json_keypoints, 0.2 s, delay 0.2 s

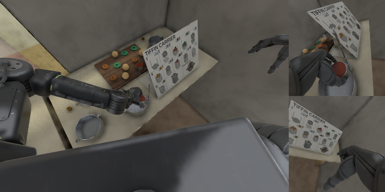R 322 -467 336, 0 0 -100, 100 0 0, 81, tips 13 -11 103, 18 89 104, 3 90 105, -11 90 102, -24 88 86. L 357 -36 105, -8 -30 -95, -96 27 0, 29, tips 13 -10 104, 13 -67 105, 5 -38 54, -8 -35 48, -18 -34 44. Base. Camera 115 -13 612, 45 -8 -89, -17 -98 0
{"right": {"points": [322.1, -466.9, 456.2, 271.5, -466.7, 336.3, 372.1, -466.7, 336.1], "thumb": [12.6, -10.5, 103.2], "index": [17.8, 89.0, 104.3], "middle": [3.3, 89.6, 105.3], "ring": [-10.6, 89.9, 102.2], "little": [-23.7, 87.8, 85.8]}, "left": {"points": [366.9, 0.4, 218.8, 333.1, -29.2, 104.8, 380.5, -42.7, 104.9], "thumb": [12.8, -10.2, 104.3], "index": [12.9, -66.6, 105.4], "middle": [5.1, -37.6, 54.2], "ring": [-8.1, -35.3, 48.5], "little": [-18.2, -34.3, 44.3]}, "base": [0.0, 0.0, 0.000]}

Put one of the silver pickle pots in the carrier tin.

{"right": {"points": [322.0, -466.6, 456.2, 271.5, -466.5, 336.3, 372.1, -466.5, 336.2]}, "left": {"points": [366.7, 0.0, 209.8, 339.2, -31.4, 96.0, 371.8, -40.7, 95.8], "thumb": [13.5, -18.0, 103.6], "index": [13.6, -59.1, 104.6], "middle": [5.1, -37.6, 54.1], "ring": [-8.2, -34.6, 49.1], "little": [-18.0, -34.3, 44.3]}}
